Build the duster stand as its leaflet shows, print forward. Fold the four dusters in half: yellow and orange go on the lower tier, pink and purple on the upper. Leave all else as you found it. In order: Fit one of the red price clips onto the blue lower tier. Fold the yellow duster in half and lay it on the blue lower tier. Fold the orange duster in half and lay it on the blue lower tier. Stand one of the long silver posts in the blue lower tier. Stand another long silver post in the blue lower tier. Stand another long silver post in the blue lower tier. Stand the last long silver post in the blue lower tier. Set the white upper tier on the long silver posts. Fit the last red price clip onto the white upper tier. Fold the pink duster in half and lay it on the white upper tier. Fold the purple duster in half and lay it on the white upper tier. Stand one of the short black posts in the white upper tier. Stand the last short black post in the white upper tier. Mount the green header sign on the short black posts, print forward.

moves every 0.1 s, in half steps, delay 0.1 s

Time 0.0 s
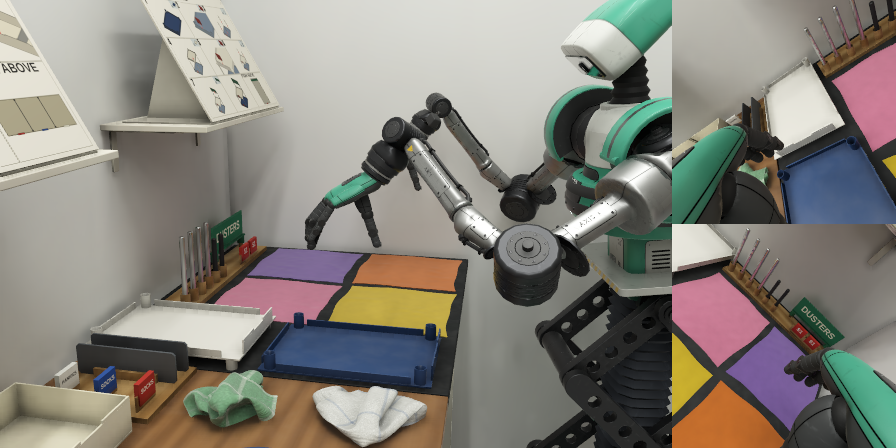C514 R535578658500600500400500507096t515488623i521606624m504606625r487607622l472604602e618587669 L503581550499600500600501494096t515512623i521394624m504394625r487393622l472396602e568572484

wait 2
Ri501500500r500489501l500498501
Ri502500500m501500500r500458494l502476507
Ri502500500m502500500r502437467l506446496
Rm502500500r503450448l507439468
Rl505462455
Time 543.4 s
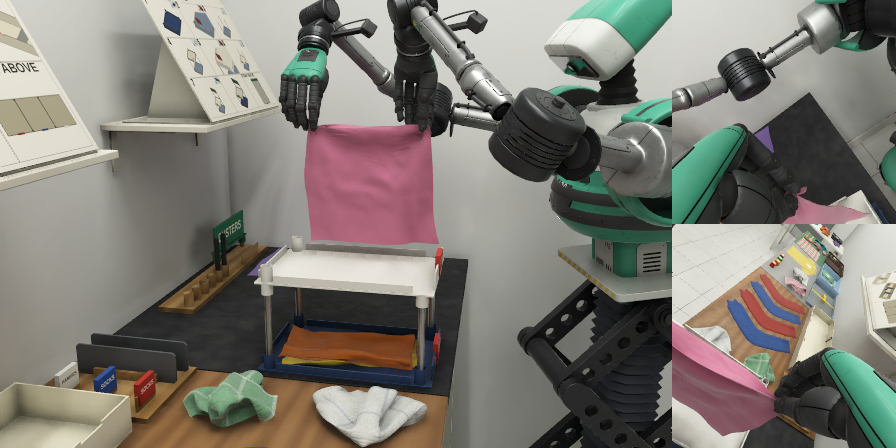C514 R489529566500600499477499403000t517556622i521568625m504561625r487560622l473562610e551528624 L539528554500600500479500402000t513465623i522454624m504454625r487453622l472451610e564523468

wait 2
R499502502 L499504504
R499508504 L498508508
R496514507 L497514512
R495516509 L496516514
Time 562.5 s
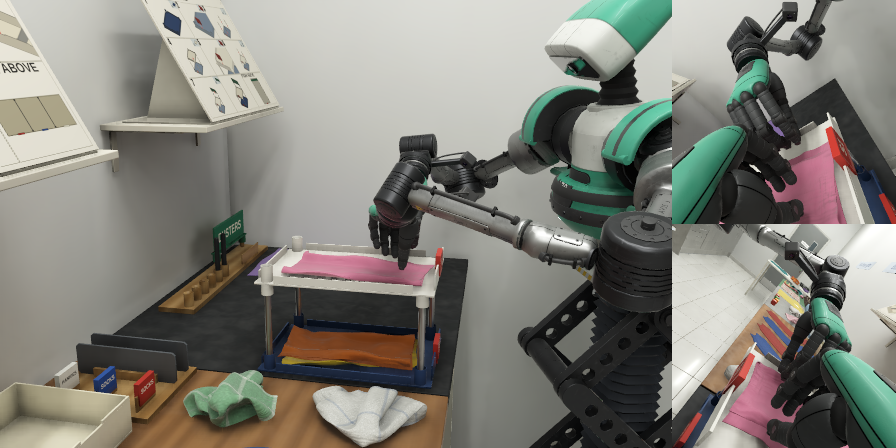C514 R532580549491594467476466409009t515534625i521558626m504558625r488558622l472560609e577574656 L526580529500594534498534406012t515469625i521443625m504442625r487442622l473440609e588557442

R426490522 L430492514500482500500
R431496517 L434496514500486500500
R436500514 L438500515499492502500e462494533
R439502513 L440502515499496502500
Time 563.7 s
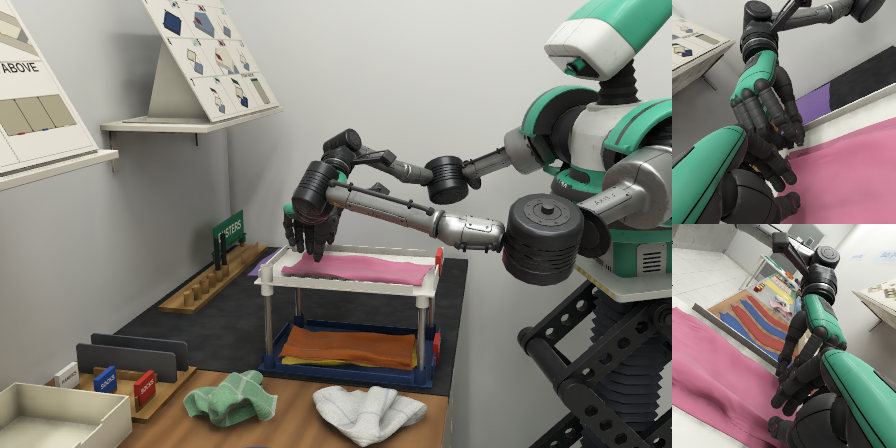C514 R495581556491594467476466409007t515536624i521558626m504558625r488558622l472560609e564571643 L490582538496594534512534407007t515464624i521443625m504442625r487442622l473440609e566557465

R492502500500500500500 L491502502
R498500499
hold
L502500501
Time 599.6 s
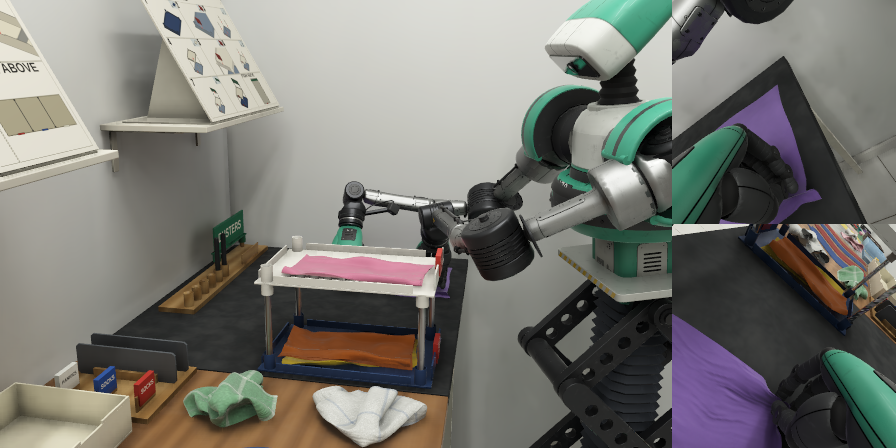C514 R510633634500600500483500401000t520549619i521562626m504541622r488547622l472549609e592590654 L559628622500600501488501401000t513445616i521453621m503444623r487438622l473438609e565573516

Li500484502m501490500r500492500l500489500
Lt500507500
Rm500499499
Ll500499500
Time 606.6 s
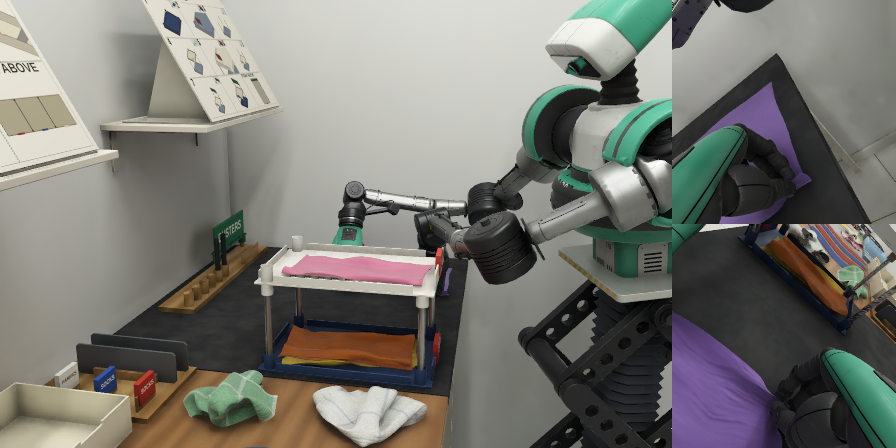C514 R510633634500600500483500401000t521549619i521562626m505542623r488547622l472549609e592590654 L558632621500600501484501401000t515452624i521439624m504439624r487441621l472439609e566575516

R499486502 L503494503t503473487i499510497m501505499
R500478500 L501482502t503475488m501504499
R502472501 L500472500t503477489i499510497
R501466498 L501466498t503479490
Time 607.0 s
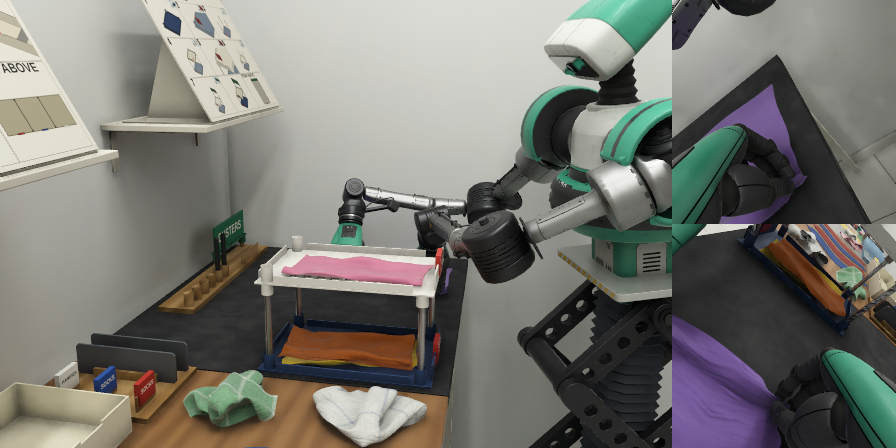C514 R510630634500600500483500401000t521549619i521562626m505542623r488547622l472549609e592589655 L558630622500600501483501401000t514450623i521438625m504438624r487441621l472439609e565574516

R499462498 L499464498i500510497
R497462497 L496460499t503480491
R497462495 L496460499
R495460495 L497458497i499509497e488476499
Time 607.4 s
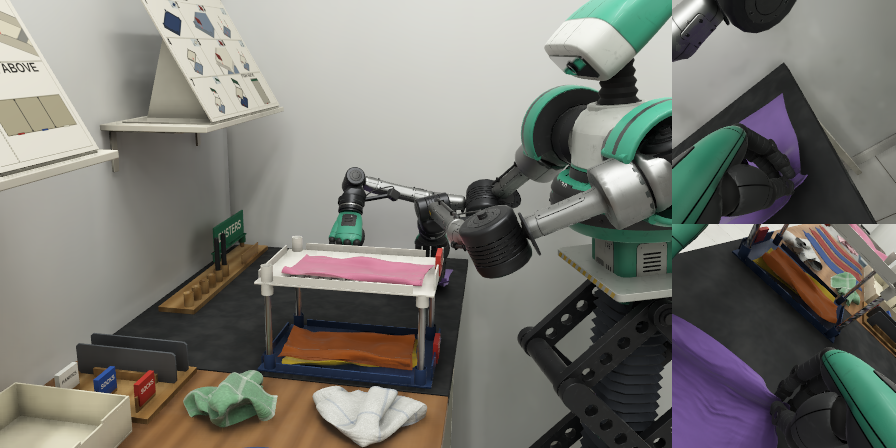C514 R510623633500600500483500401000t521549619i521562626m505542623r488547622l472549609e591588656 L558623621500600501483501401000t514449623i522438625m504438624r487441621l472439609e564571515

R496460493 L495460497t503481491
R496460493 L495460497
R496462493500502500500 L497460497e488476497
R497462495 L497460495498500499500e484462498
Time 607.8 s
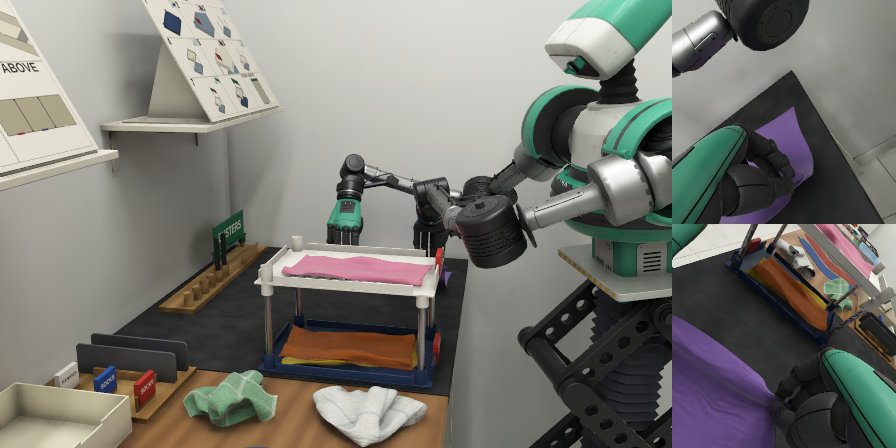C514 R509615632500600500483500401000t521549619i521562626m505542623r488547622l472549609e589586656 L557614621500600501483501401000t514449623i521437625m504438624r487441621l472439609e562567514

R497460495500502500500 L497460495e484460498
R495460495500502500500 L495460495
R496462493501504498500 L495460495e491472495
R496460493 L495460495e488462497
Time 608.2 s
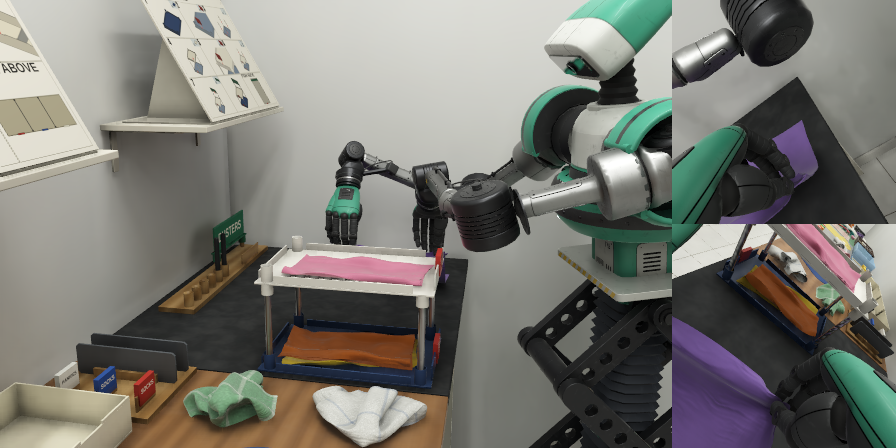C514 R508607631500600500482500402000t521549619i521562626m505542623r488547622l472549609e587584656 L556606620500600500483500401000t514449623i521437625m504438624r487441621l472439609e559560513

R498460493500504500500e492478514 L496460493e489460495
R497464495e495476519 L496464493e491472494
R497468497500502500500 L496466493498500499500e493472496
R497474495500502500500 L497472495e495470497
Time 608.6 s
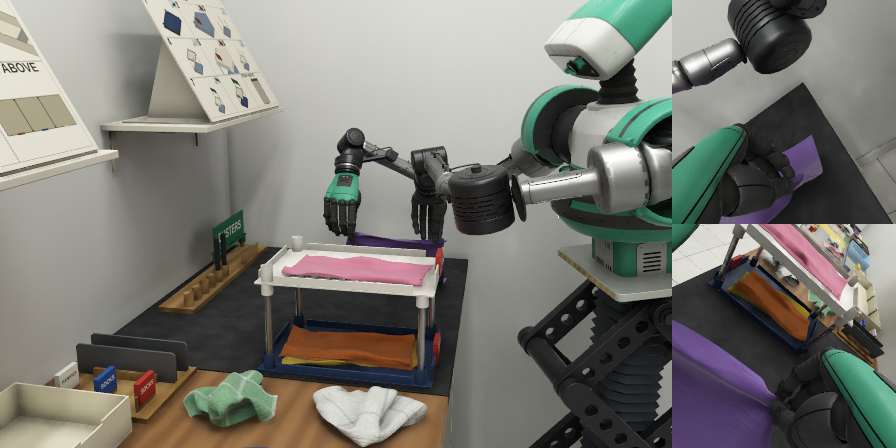C514 R507599630500600500479500402000t521548619i521562626m505542623r488547622l472549609e585580658 L555598619500600500483500401000t514449623i521437625m504438624r487441621l472439609e557553512

R497476495 L497476495e495470497
R499480496 L499480496e497478497
R501488498e498492508 L499486498
R501492498e500490508 L500490500
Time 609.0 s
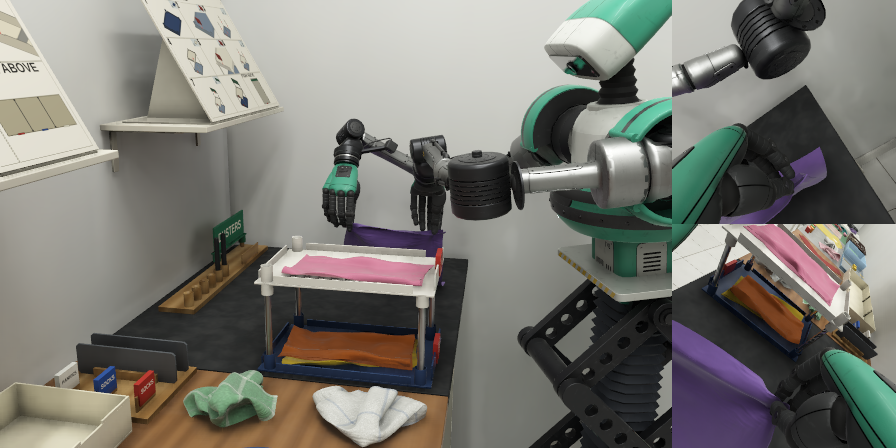C514 R506594629500600500479500402000t521548619i521562626m505542623r488547622l472549609e583578658 L555593617500600499483499401000t514449623i521437625m504438624r487441621l472439609e556548511

R500496500 Lt503481492
R498498499500502500500
R500500500
hold
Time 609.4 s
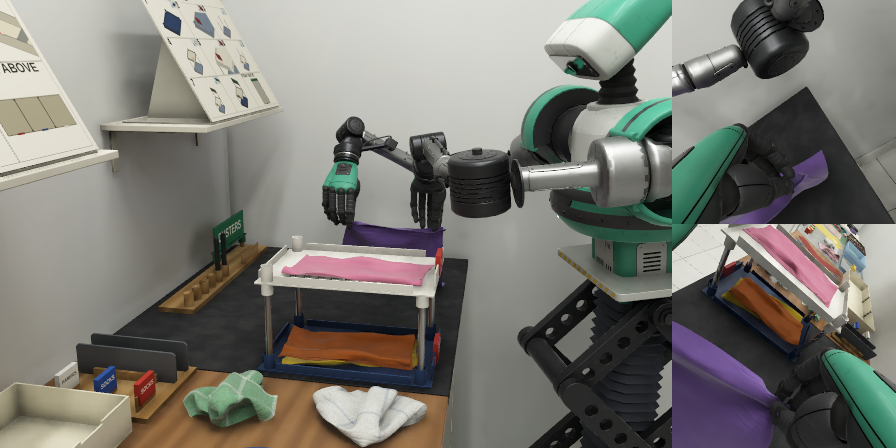C514 R506593629500600500478500402000t521548619i521562626m505542623r488547622l472549609e583577659 L555592617501600499483499401000t514449623i521437625m504438624r487441621l472439609e556547511

hold
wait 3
R500494500 L499494498
R498488499i499489496 L499488498t503482492m500504499
R499480498t496504499 L499480498t503483493i499509498e498484499
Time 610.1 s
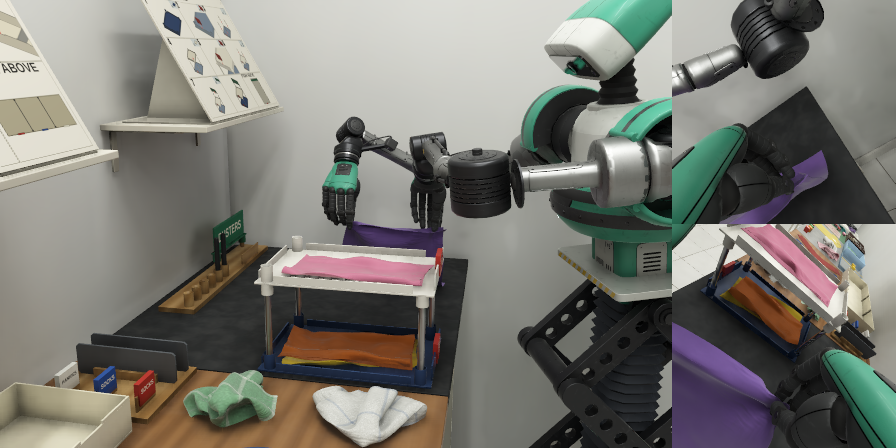C514 R506592629501600500478500402000t521548619i521562626m505542623r488547622l472549609e583577660 L555591617501600499483499401000t514449623i521437625m504438625r487441621l472439609e556547511

R499476496e494482509 L499474496e497474495
R498468493t497503499e494474515 L496468493t503484493e496464493
R496462493 L494462492500502500500r500501500l500501500e498464493
R494454490m500499500 L494456490e498460491
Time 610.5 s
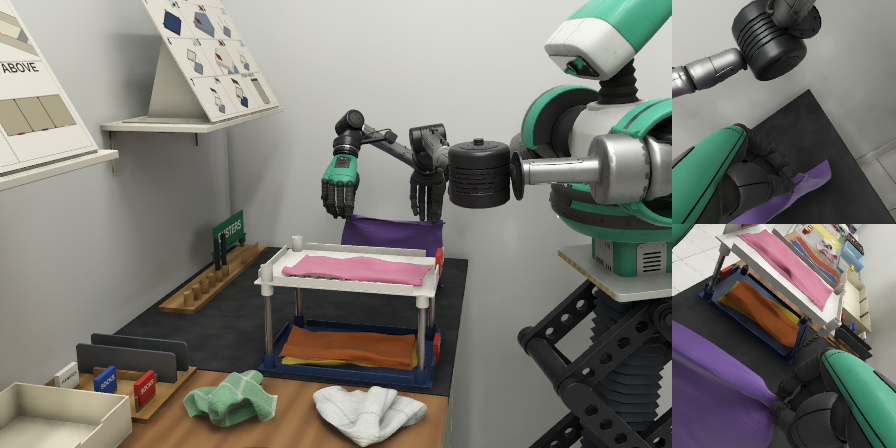C514 R506588628501600500478500402000t520549620i521562626m505542623r488547622l472549609e581574661 L554586617500600499483499401000t514449623i521437625m504438625r487441621l472439609e555542510

R495450488e483474502 L493450488e499456489
R495450486500502500500e483468508 L493450486e499460489
R493448486e482468504 L493446486e501460488
R493450486m500500499e481468501 L493448486e501468488
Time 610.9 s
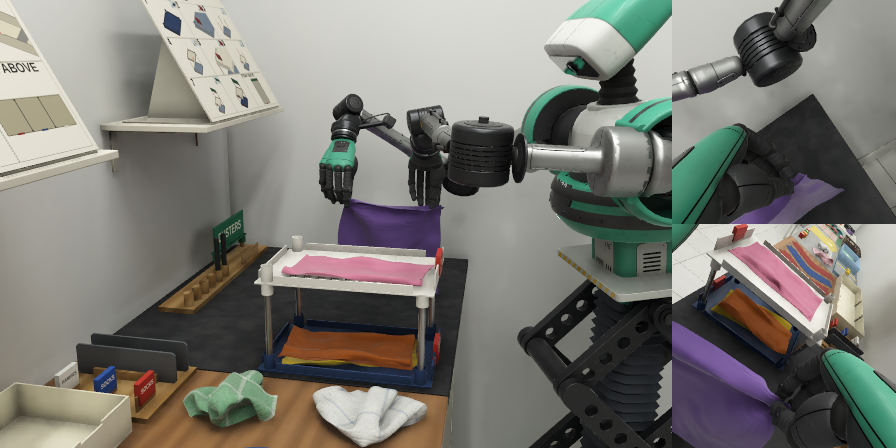C514 R505578626500600500477500403000t520549619i521562626m505542623r488547622l472549609e578568662 L553577614500600499482500402000t514449623i521437625m504438625r487442621l472440609e555534508

R494450484e483466502 L491450485t503484493e503472488
R494452484e482470497 L492454483500502500500e503470488
R494452482e480474490 L493450481e502470486
R493452480500502500500e479472492 L493452480e504476486
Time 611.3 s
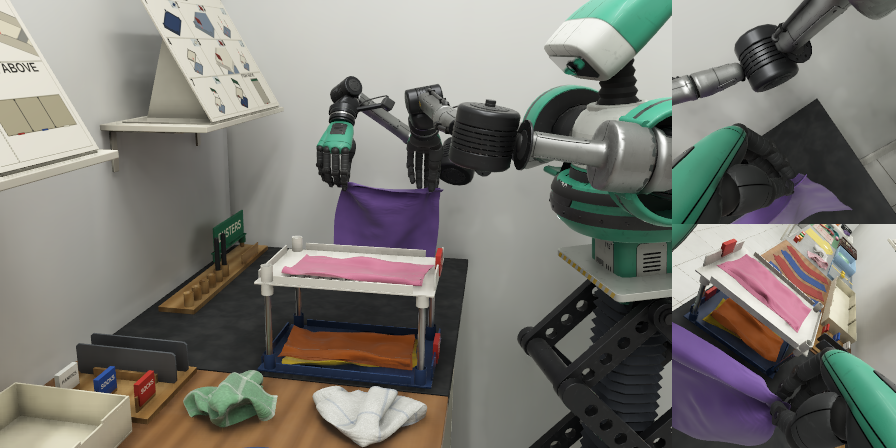C514 R503568622500600500477500403000t520549619i521562626m505542623r488547622l472549609e574562661 L551567611500600500482500402000t514449623i521437625m504439625r487442621l472440609e555527506

R493450480e481466495 L493452480
R493448480e479466492 L493450480
R494446478e480462490 L492446477
R492448475e480458490 L492446477
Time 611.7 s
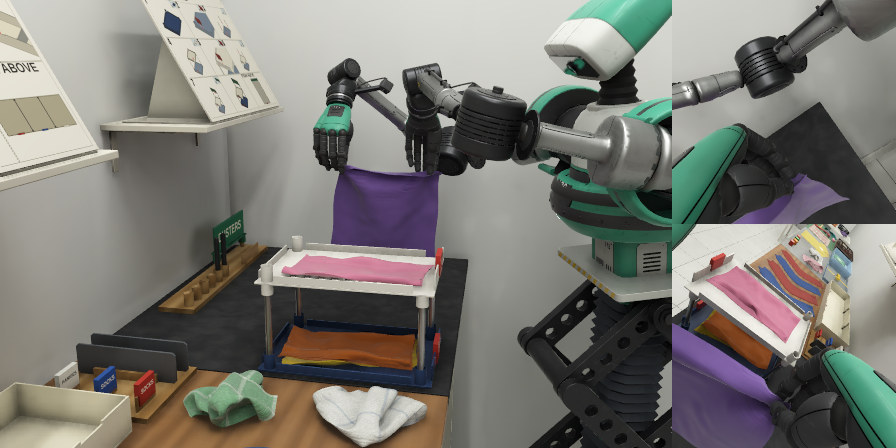C514 R502557618501600500476500403000t520549619i521562626m505542623r488547622l472549609e570555660 L550556607500600500481500402000t514449623i521437625m504439625r487442621l472440609e556522502

R490446475 L492446475500502500500
R491446473 L491448473
R491448471e480460482 L489448470
R490450468e482456483 L490450468
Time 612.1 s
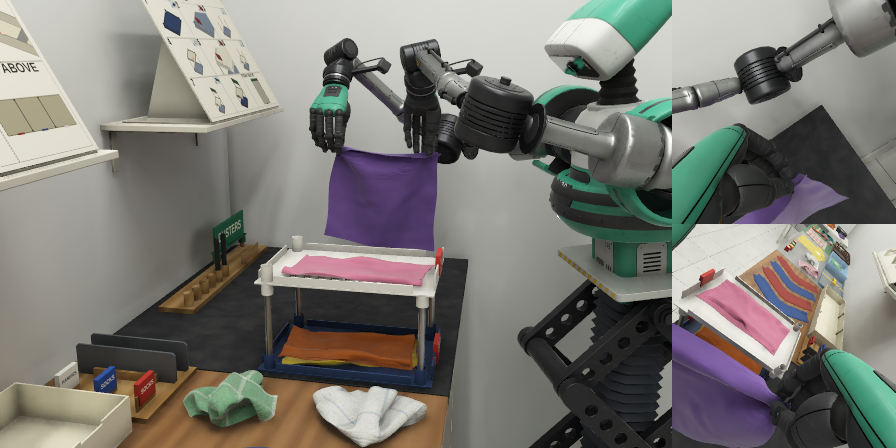C514 R500546613501600500476500403000t520549619i521562626m505542623r488547622l472549609e565547656 L548545602500600500481500402000t514449623i521437625m504439625r487442621l472440609e557519500

R492452469 L490452468
R493456465 L490456466
R491462464 L490460466
R489468464 L489468464500502500500
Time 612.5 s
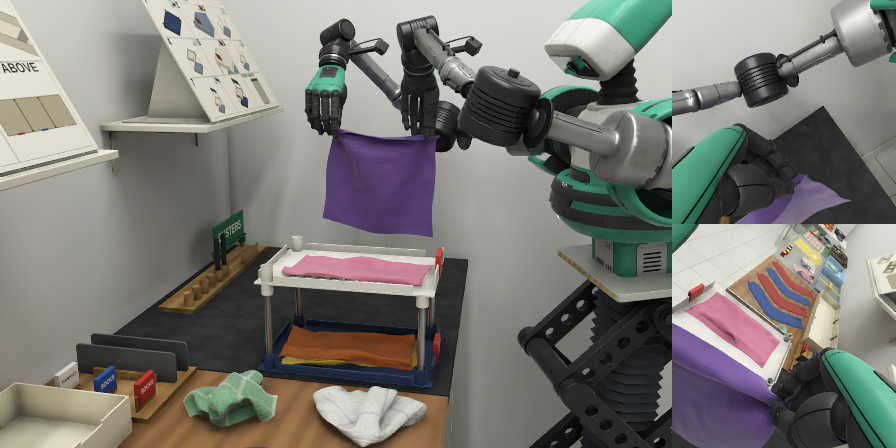C514 R498537606501600500476500403000t520549619i521562626m505542623r488547622l472549609e561539651 L546536595500600500481500402000t514449623i521437625m504439625r487442621l472440609e558516496

R489474464 L491474464
R491482463 L491482463
R492488461 L492488461
R492490461 L490492458
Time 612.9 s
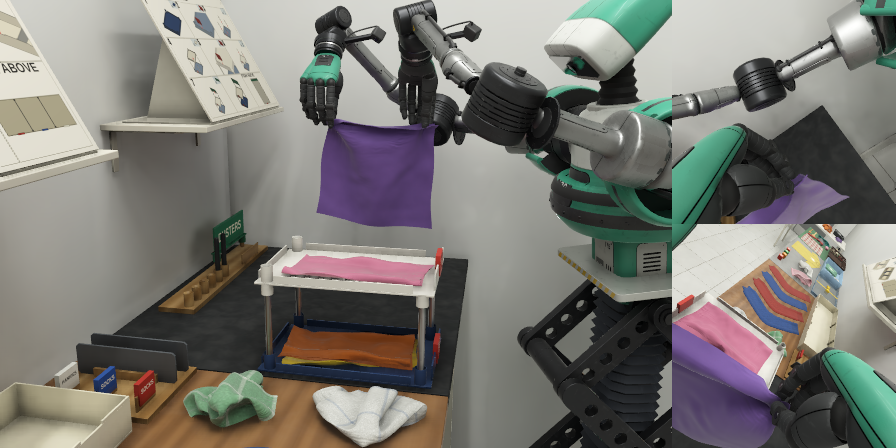C514 R496531599501600500477500403000t520549619i521562626m505542623r488547622l472549609e557535645 L544530588500600500480500402000t514449623i521437625m504439625r487442621l472440609e559515491

R490492458 L490494458
R490494454 L489494456
R490494452 L490494452
R489496449499500502500 L489494449
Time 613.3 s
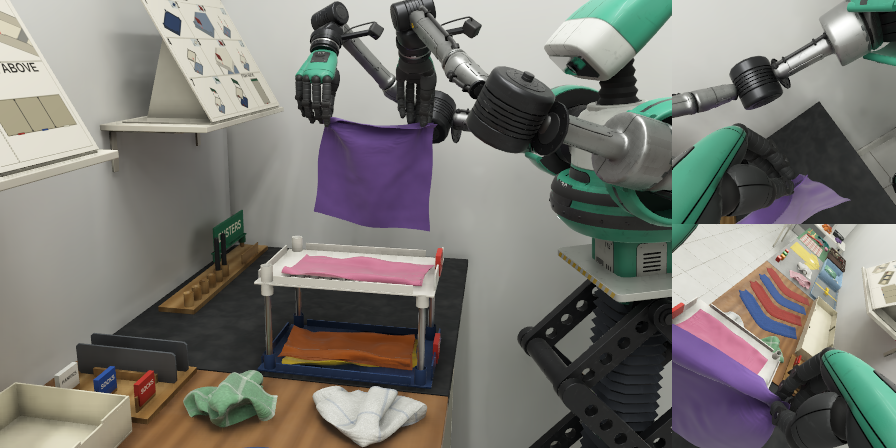C514 R494530590501600500477500403000t520549619i521562626m505542623r488547622l472549609e555533639 L542529579500600500480500402000t514449623i521437625m504439625r487442621l472440609e560517485

R489496449 L489496449
R489496447 L487496447
R487494447 L487496447
R489496449 L489498449
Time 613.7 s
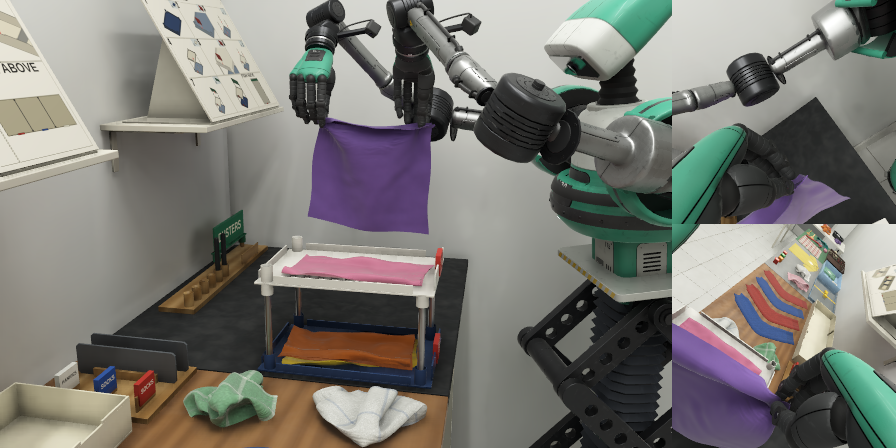C514 R491529579500600500477500403000t520549619i521562626m505542623r488547622l472549609e552531632 L539528568500600500480500402000t514449623i521437625m504439625r487442621l472440609e561519478

R491498454 L491500454e512500472
R491498463 L491498463
R494498469 L494498469
R495500478 L495498478
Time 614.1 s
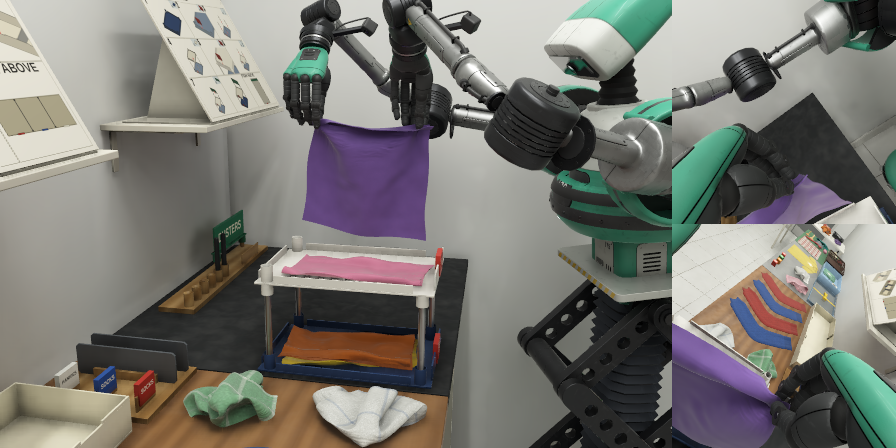C514 R489529570500600500477500403000t520549619i521562626m505542623r488547622l472549609e551528625 L537528558500600500480500402000t514449623i521437625m504439625r487442621l472440609e563520471

R496500484 L496500484
R498498491 L498500491
hold
hold
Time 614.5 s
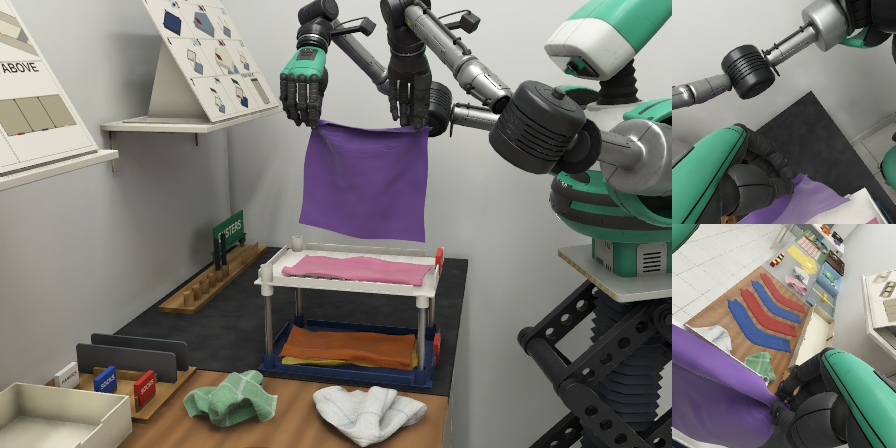C514 R488529566500600500477500403000t520549619i521562626m505542623r488547622l472549609e550527622 L536528555500600500480500402000t514449623i521437625m504439625r487442621l472440609e564521469

hold
R500500500
R500500500
hold
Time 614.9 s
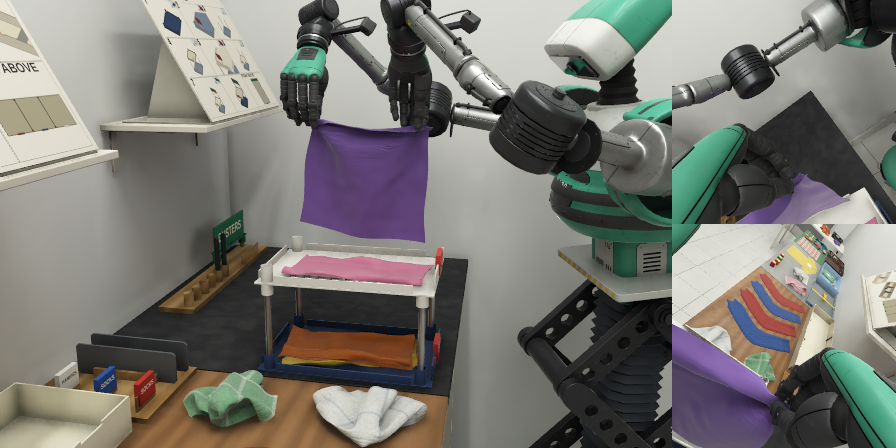C514 R488529566500600500477500403000t520549619i521562626m505542623r488547622l472549609e550527622 L537528555500600500480500402000t514449623i521437625m504439625r487442621l472440609e564521469

hold
hold
hold
hold
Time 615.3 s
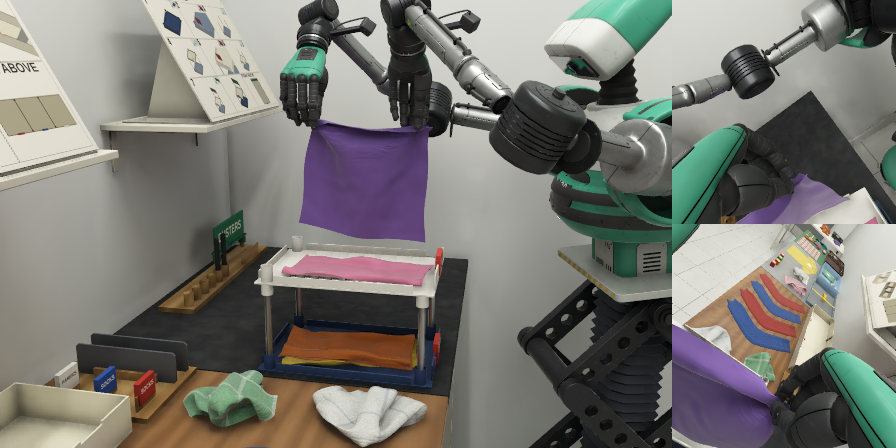C514 R488529566500600500477500403000t520549619i521562626m505542623r488547622l472549609e550528622 L537528555500600500480500402000t514449623i521437625m504439625r487442621l472440609e564521469

hold
hold
hold
R501500498 L501498496
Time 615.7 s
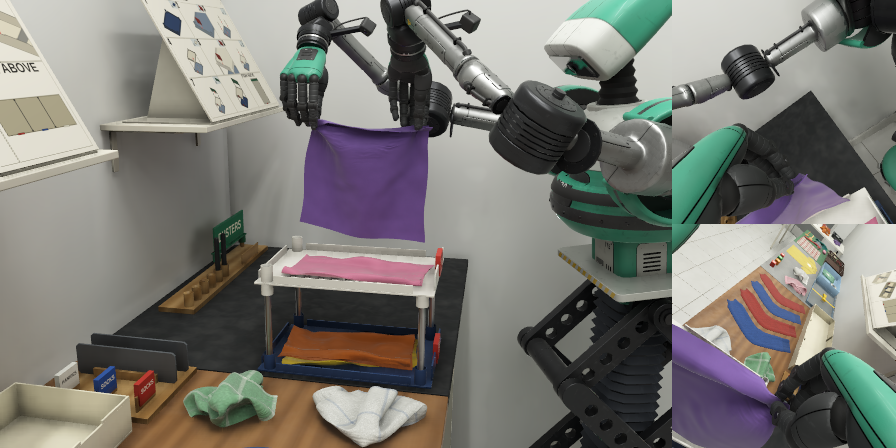C514 R488529566500600500477500403000t520549619i521562626m505542623r488547622l472549609e550528622 L537528555500600500480500402000t514449623i521437625m504439625r487442621l472440609e564521469

R500502494 L500498492
R501506490 L499500487
R499508487 L500502485
R500510485 L499504481
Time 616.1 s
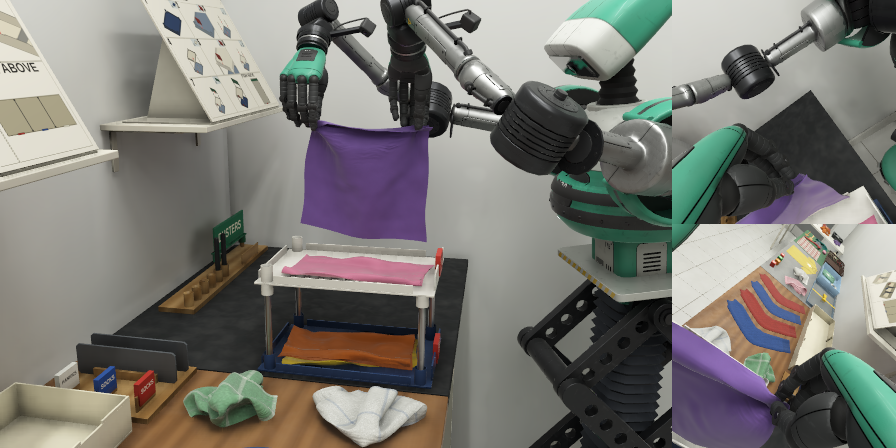C514 R488529565500600500477500403000t520549619i521562626m505542623r488547622l472549609e550528622 L536528553500600500480500402000t514449623i521437625m504439625r487442621l472440609e564521468

R498512483 L499504479
R499516481 L498506477
R499518479 L499510479
R499520481 L499514481
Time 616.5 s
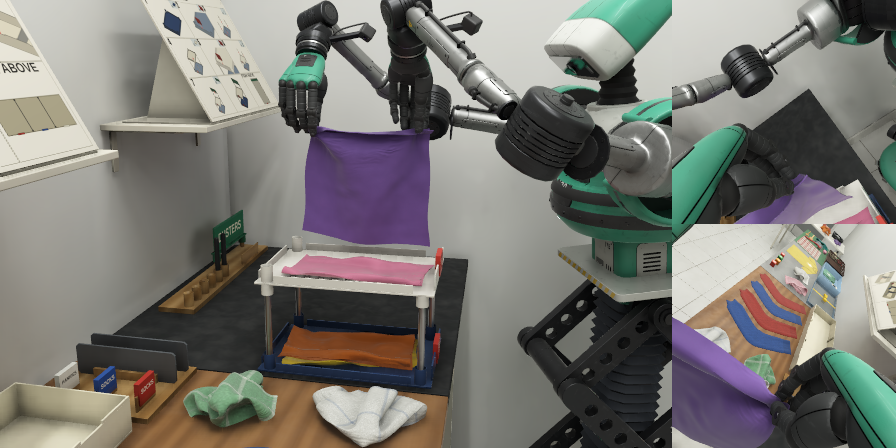C514 R488532562500600500477500403000t520549619i521562626m505542623r488547622l472549609e550529620 L536529549500600500480500402000t514449623i521437625m504439625r487442621l472440609e566522465

R498520485 L498518485
R499524489e498506506 L497522489
R498526491e498510506 L497526489
R498524493 L497526487
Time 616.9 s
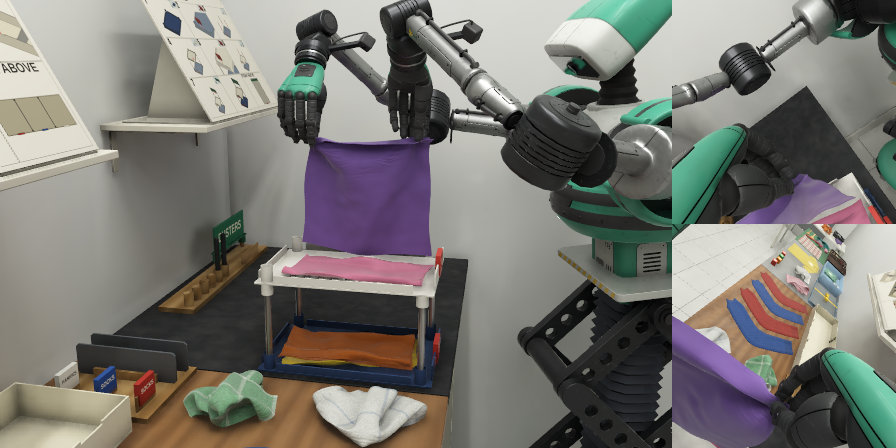C514 R488536558500600500477500403000t520549619i521562626m505542623r488547622l472549609e550531620 L536532546500600500480500402000t514449623i521437625m504439625r487442621l472440609e567525462

R499526489 L498522485
R497524487 L496520482
R498524485 L496520482
R498520483 L497518481e510506484
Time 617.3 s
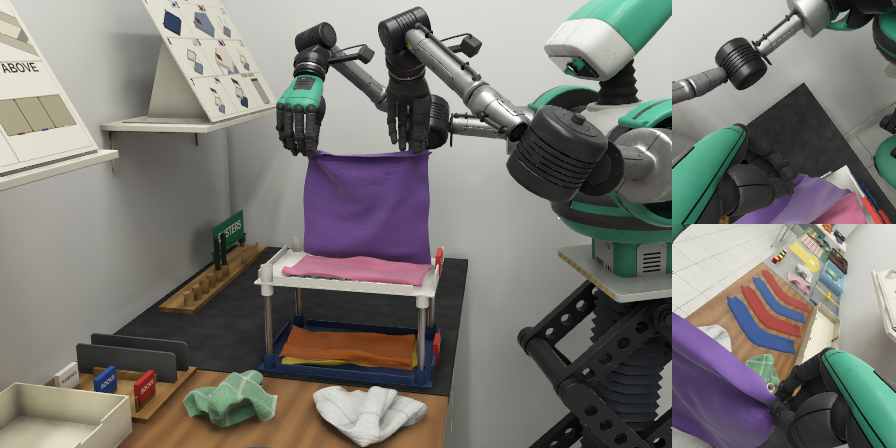C514 R487542556500600500476500403000t520549619i521562626m505542623r488547622l472549609e549535620 L535537543500600500480500402000t514449623i521437625m504439625r487442621l472440609e568528459

R496520482 L497518481e510506484
R496520482 L497518481e510508484
R496522482 L495520480498500499500e507512488
R494520482498500501500 L494518482e507508489
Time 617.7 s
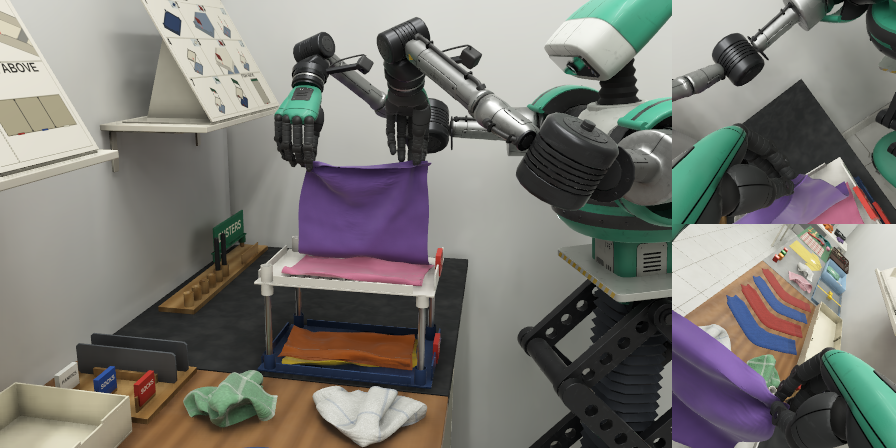C514 R486546553500600500476500403000t520549619i521562626m505542623r488547622l472549609e549537618 L534542539500600500480500402000t514449623i521437625m504439625r487442621l472440609e570530456

R494520482496500501500 L496520482496500501500e506504491
R496520482496500501500 L496520482496500501500
R498518483496500501500 L496518482496500501500
R496520482 L497520481496500501500
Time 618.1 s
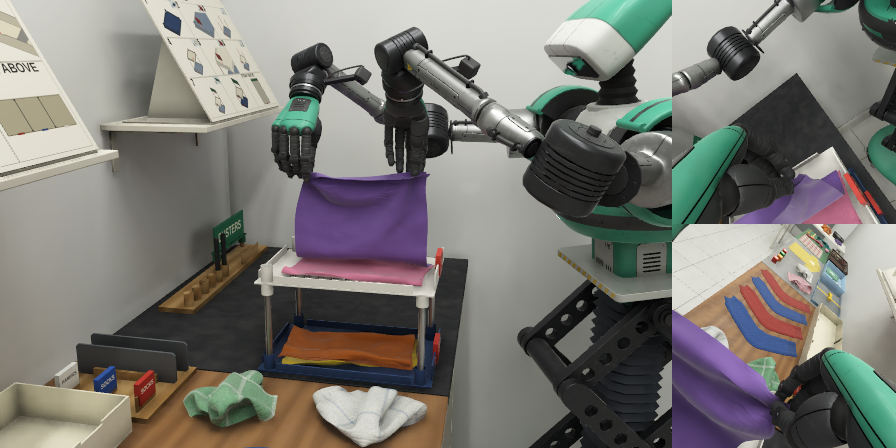C514 R485551549500600498476498403000t520549619i521562626m505542623r488547622l472549609e549539617 L533546535500600497480497402000t514449623i521437625m504439625r487442621l472440609e572531454

R496520482496500501500 L497520481
R497520481496500501500 L497518481498500501500
R497520481496500501500 L496518482496500501500
R497518481496500501500 L496518482496500501500
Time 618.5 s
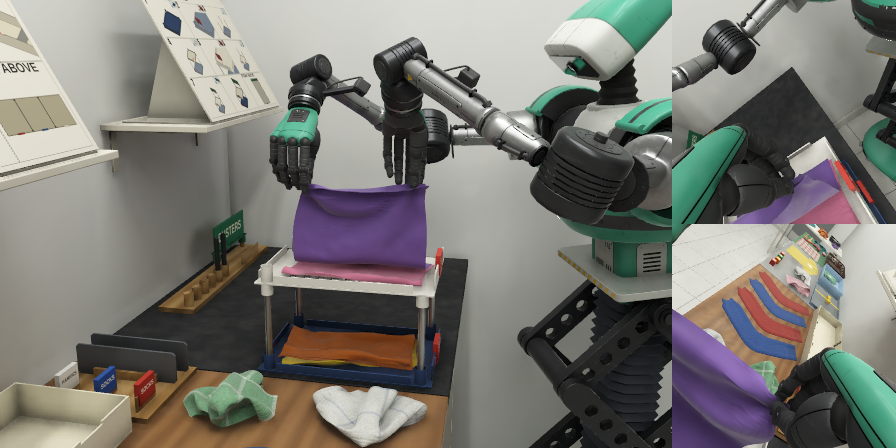C514 R485555545500600495476495403000t520549619i521562626m505542623r488547622l472549609e549542616 L532550531499600495480495402000t514449623i521437625m504439625r487442621l472440609e573533452

R496520482496500501500 L496520482496500501500
R496520482495500503500 L497520481496500501500
R494520482495500503500 L497520481496500501500
R496520482496500501500 L496518482496500501500
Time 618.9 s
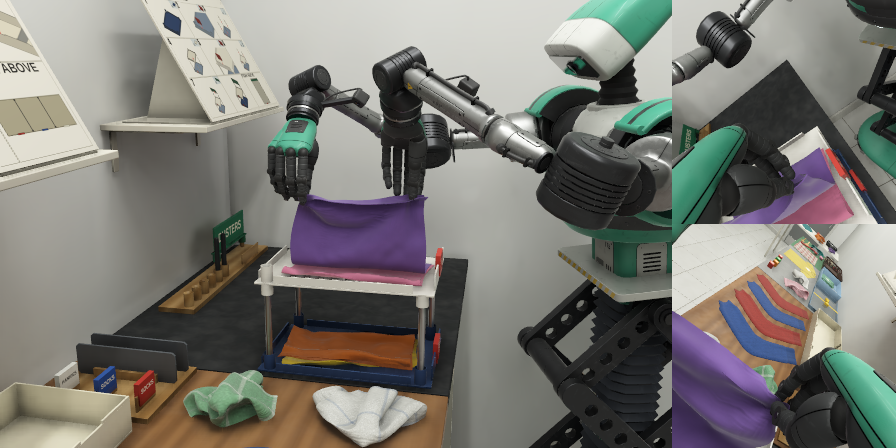C514 R484559541499600492476492403000t520549619i521562626m505542623r488547622l472549609e549544614 L531554527498600492480492402000t514449623i521437625m504439625r487442621l472440609e575535450

R496520482496500501500 L496520482496502501500
R496520482496500501500 L496520482494500500500
R494518482495500503500 L494520482493500502500
R497518481495500503500 L494518482495500503500
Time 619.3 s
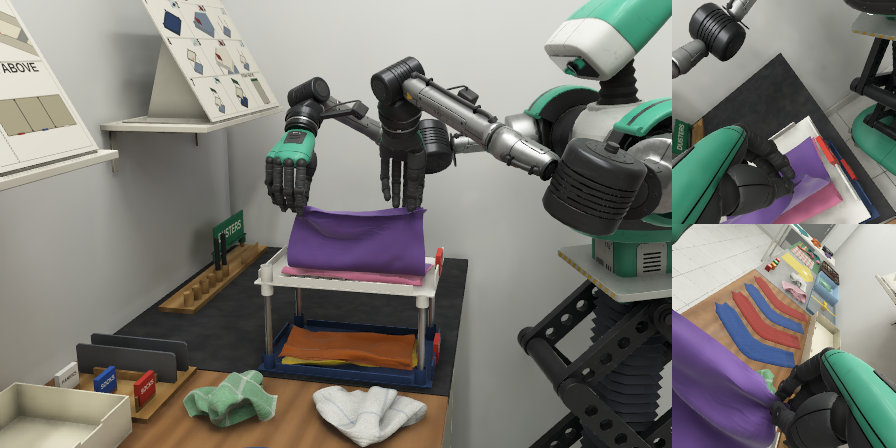C514 R483564537498599489477489403000t520549619i521562626m505542623r488547622l472549609e549547612 L530558523498599488480488403000t514449623i521437625m504439625r487442621l472440609e576536449

R497518481494500500500 L497518481496500501500
R496518482496500501500 L498516483496500501500
R498516485496500501500 L497514487
R499514489 L497512489498500501500
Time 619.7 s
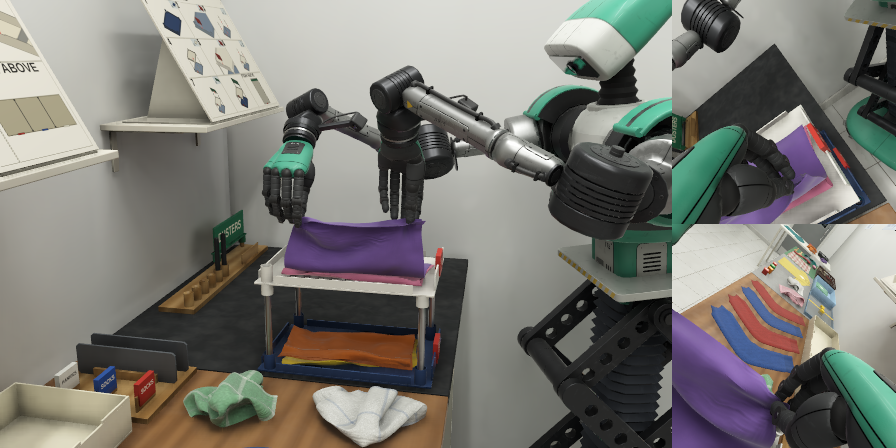C514 R482567533497599486477485404000t520549619i521562626m505542623r488547622l472549609e550549611 L530562519497599485480484403000t514449623i521437625m504439625r487442621l472440609e578537447

R498510491498500501500 L499510489498500501500
R498506493498500501500 L500508492
R499504496 L499506496498500499500
R501502498
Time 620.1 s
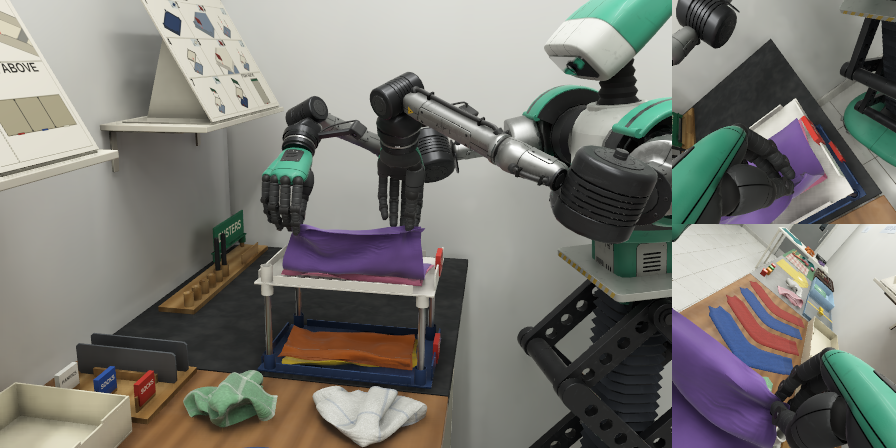C514 R481570531496599484477483404000t520549619i521562626m505542623r488547622l472549609e550551610 L529564517496599483480483404000t514449623i521437625m504439625r487442621l472440609e579538446

hold
hold
R500498500
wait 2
R501498502498500499500 L501500502
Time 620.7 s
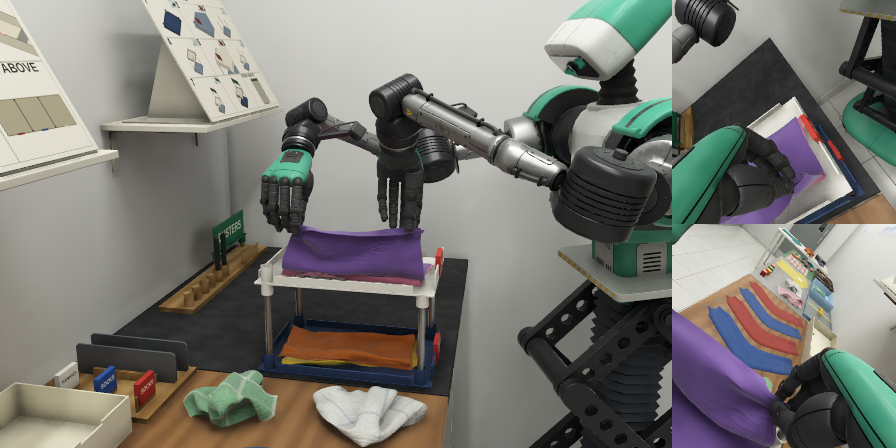C514 R481570531496599484477483404000t520549619i521562626m505542623r488547622l472549609e550551609 L529565516497598483480482404000t514449623i521437625m504439625r487442621l472440609e578538447

R502498507 L503498505498500501500
R503498511496500501500 L504498509496500501500e497490503
R505498514495500503500 L505498514494500500500
R506500516493500502500 L506500518493500502500
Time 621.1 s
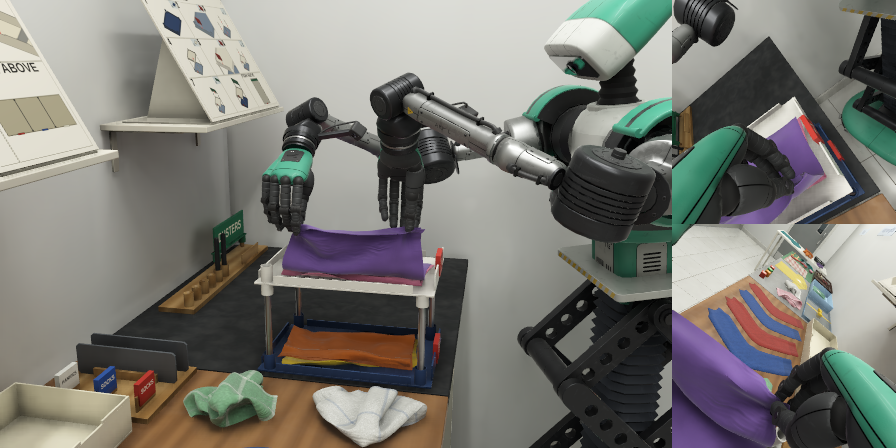C514 R482570531496598482477482404000t520549619i521562626m505542623r488547622l472549609e550552611 L529565517496598481480481404000t514449623i521437625m504439625r487442621l472440609e578537447

R507500520491500502500 L507500520493500502500
R506500524489500501500 L508500525491500504500
R506500524489500501500 L509502527489500503500
R508506525489500501500 L508504531489500503500
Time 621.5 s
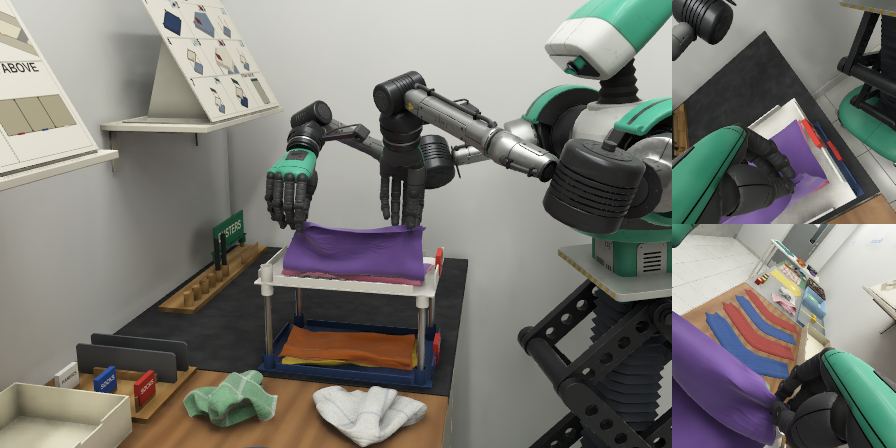C514 R483570535495597476477476406000t520549619i521562626m505542623r488547622l472549609e551556617 L530565521495597476481475405000t514449623i521437625m504439625r487442621l472440609e575536449

R507506527489500501500 L508506531489500501500
R507508527489500503500 L509508529489500501500
R506508524489500503500 L509508527489500503500
R506510522489498501500e513520530 L507510527489500503500
